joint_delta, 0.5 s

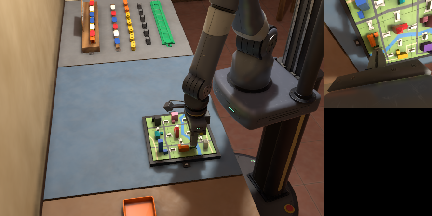R joints -27 40 116 1 25 38, 348 147 902, 0 0 -100, -21 -98 0, 5. Torso joints 589. Base. Camera 753 916 1768, -27 -71 -64, -93 36 -1

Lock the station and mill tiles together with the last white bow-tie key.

R500517498500484499495 B500500500
